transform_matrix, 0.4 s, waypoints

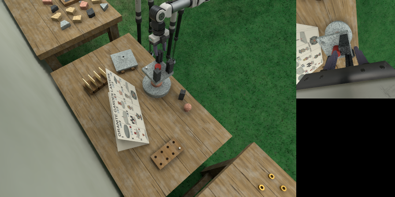R 622 231 282, 10 17 -98, -88 48 0, 52. Base. Camera 1306 448 1042, -42 -18 -89, -40 92 0
matrix: -0.470 -0.877 0.098 0.622 -0.860 0.481 0.173 0.231 -0.199 -0.003 -0.980 0.282; gripper: 0.052
base: 0.000 0.000 0.000

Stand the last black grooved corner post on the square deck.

matrix: -0.293 -0.954 0.061 0.651 -0.946 0.298 0.123 0.299 -0.136 -0.022 -0.991 0.315
base: 0.000 -0.001 0.000
